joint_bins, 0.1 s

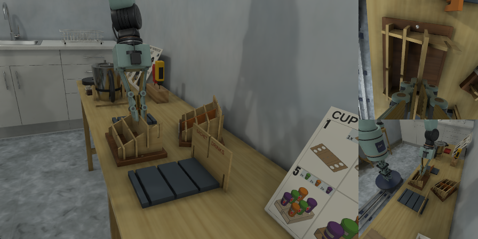R joints -3 55 111 124 -26 -34, 748 -83 120, 0 -36 -93, 100 1 0, 5. Torso joints 271. Base. Camera 533 -879 440, 39 84 -38, 91 -41 4

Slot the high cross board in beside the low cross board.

128 130 127 125 129 131 0 128 128 128 128
